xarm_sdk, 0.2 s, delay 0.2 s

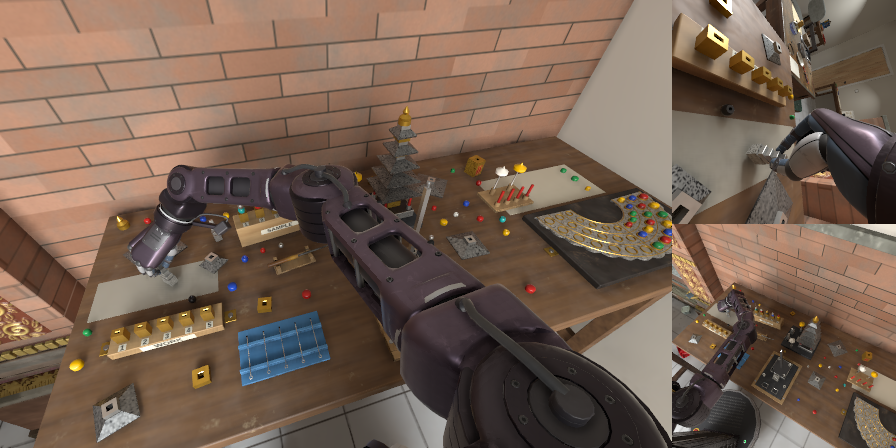R 615 7 850, 39 17 -91, -40 92 0, 1, tips 13 28 104, 14 47 105, 5 36 60, -8 34 53, -18 33 48. Base. Head -37 45. Camera 117 -51 1335, 56 -43 -71, -61 -79 0
arm.set_servo_cartesian([614.8, 6.8, 850.4, -180.0, 24.9, -156.2])
arm.set_gripper_position(9)
arm.move_thumb(12.8, 28.2, 104.4)
arm.move_index(13.8, 46.8, 105.1)
arm.move_middle(5.3, 36.5, 59.7)
arm.move_ring(-8.4, 34.0, 52.8)
arm.move_little(-17.5, 32.5, 48.3)
base.move(0.0, 0.0, 0.0)
head.move(-37.4, 44.9)

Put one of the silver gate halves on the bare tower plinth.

arm.set_servo_cartesian([586.8, -1.9, 906.2, -180.0, 24.9, -156.2])
arm.set_gripper_position(0)
arm.move_thumb(13.7, 36.9, 102.4)
arm.move_index(14.5, 39.9, 103.2)
arm.move_middle(5.3, 36.5, 55.9)
arm.move_ring(-8.4, 34.0, 50.9)
arm.move_little(-16.6, 32.5, 46.6)
base.move(-0.1, 0.0, 0.0)
